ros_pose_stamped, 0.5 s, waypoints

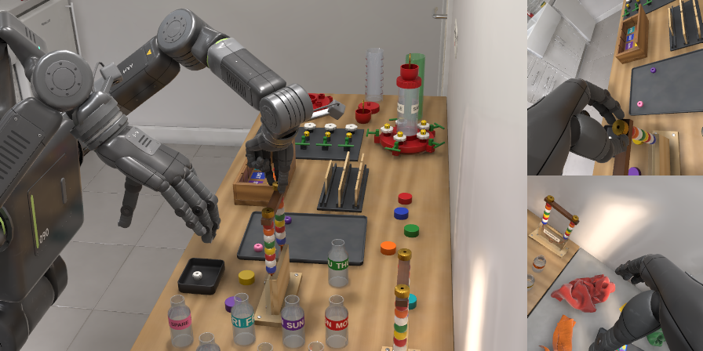R 437 -303 432, 0 0 -100, 100 0 0, 96, tips 15 -12 123, 21 106 124, 4 106 125, -13 107 122, -28 104 102. L 488 165 247, -1 0 -100, 50 -87 0, 21, tips 15 -29 124, 24 -65 125, 6 -66 125, -10 -41 66, -22 -39 59. Base. Camera 745 -1080 914, -20 87 -46, 98 20 -5
right_pose: {position: {x: 0.4368, y: -0.3035, z: 0.4317}, orientation: {x: -0.707, y: -0.707, z: 0.001, w: 0.000}}
right_gripper: {position: 0.0960}
right_thumb: {thumb_x: 0.0150, thumb_y: -0.0120, thumb_z: 0.1231}
right_index: {index_x: 0.0211, index_y: 0.1056, index_z: 0.1242}
right_middle: {middle_x: 0.0040, middle_y: 0.1063, middle_z: 0.1253}
right_ring: {ring_x: -0.0125, ring_y: 0.1067, ring_z: 0.1216}
right_little: {little_x: -0.0281, little_y: 0.1044, little_z: 0.1022}
left_pose: {position: {x: 0.4882, y: 0.1647, z: 0.2471}, orientation: {x: -0.966, y: -0.258, z: 0.003, w: 0.001}}
left_gripper: {position: 0.0213}
left_thumb: {thumb_x: 0.0149, thumb_y: -0.0290, thumb_z: 0.1243}
left_index: {index_x: 0.0236, index_y: -0.0651, index_z: 0.1252}
left_middle: {middle_x: 0.0063, middle_y: -0.0656, middle_z: 0.1250}
left_ring: {ring_x: -0.0101, ring_y: -0.0405, ring_z: 0.0663}
left_little: {little_x: -0.0216, little_y: -0.0394, little_z: 0.0594}
base: {forward: 0.0000, left: 0.0000, turn_left: 0.000}

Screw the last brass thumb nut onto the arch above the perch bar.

right_pose: {position: {x: 0.4367, y: -0.3038, z: 0.4316}, orientation: {x: -0.707, y: -0.707, z: 0.001, w: 0.000}}
left_pose: {position: {x: 0.4880, y: 0.1649, z: 0.2475}, orientation: {x: -0.966, y: -0.257, z: 0.003, w: 0.001}}
left_gripper: {position: 0.0005}
left_thumb: {thumb_x: 0.0159, thumb_y: -0.0414, thumb_z: 0.1218}
left_index: {index_x: 0.0228, index_y: -0.0579, index_z: 0.1246}
left_middle: {middle_x: 0.0063, middle_y: -0.0589, middle_z: 0.1244}
left_ring: {ring_x: -0.0101, ring_y: -0.0405, ring_z: 0.0643}
left_little: {little_x: -0.0206, little_y: -0.0394, little_z: 0.0574}
base: {forward: 0.0001, left: 0.0001, turn_left: 0.000}
